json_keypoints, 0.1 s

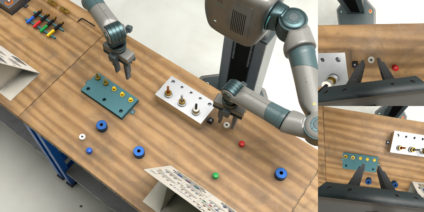R 552 -240 211, 0 0 -100, 0 100 0, 48. L 404 200 40, 0 1 -100, -14 99 1, 48. Base. Camera 1227 569 1701, -37 -34 -86, -62 78 -4
{"right": {"points": [552.0, -239.3, 331.0, 552.1, -273.5, 211.1, 552.0, -205.8, 210.9]}, "left": {"points": [404.3, 199.4, 160.4, 399.7, 233.8, 40.6, 408.8, 166.4, 40.3]}, "base": [0.0, 0.0, 0.000]}

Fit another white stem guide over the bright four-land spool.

{"right": {"points": [552.1, -239.5, 331.0, 552.2, -273.6, 211.1, 552.1, -205.9, 210.9]}, "left": {"points": [402.7, 200.1, 154.2, 398.1, 234.4, 34.4, 407.3, 167.0, 34.0]}, "base": [0.1, -0.1, 0.000]}
